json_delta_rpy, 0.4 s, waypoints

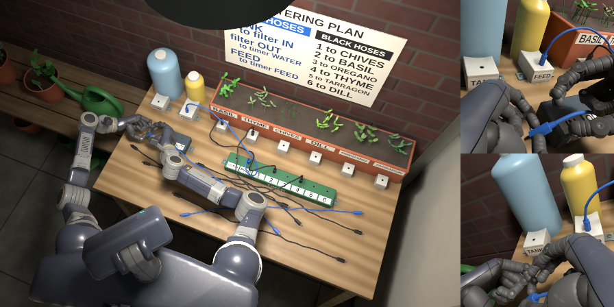R 591 191 950, 30 80 -52, 93 -37 -2, 28, tips 15 25 125, 24 68 125, 7 68 125, -10 40 66, -21 39 60. L 601 211 901, -30 -73 -62, -92 39 0, 1, tips 18 -35 106, 18 -57 108, 7 -45 63, -10 -42 56, -22 -42 51. Base. Camera -111 -236 2372, 42 7 -91, 14 -99 -2

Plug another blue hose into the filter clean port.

{"right": {"position": {"x": 0.4, "y": -0.3, "z": -2.8}, "grip": 0.26, "thumb": {"thumb_x": 0.0, "thumb_y": 3.0, "thumb_z": -1.0}, "index": {"index_x": 0.0, "index_y": 0.1, "index_z": 0.0}, "middle": {"middle_x": -1.0, "middle_y": -1.0, "middle_z": -1.0}, "ring": {"ring_x": -0.1, "ring_y": 0.0, "ring_z": -0.1}, "little": {"little_x": -0.2, "little_y": 0.7, "little_z": 0.3}}, "left": {"position": {"x": -0.4, "y": -0.5, "z": -1.0}, "thumb": {"thumb_x": 0.8, "thumb_y": -6.3, "thumb_z": -3.1}, "index": {"index_x": 1.0, "index_y": 6.3, "index_z": -3.3}, "middle": {"middle_x": 0.0, "middle_y": 0.2, "middle_z": 0.1}, "ring": {"ring_x": -0.2, "ring_y": -0.2, "ring_z": -0.1}, "little": {"little_x": 0.4, "little_y": 0.0, "little_z": -0.2}}, "base": {"forward": -0.1, "left": 0.1, "turn_left": 0.0}}
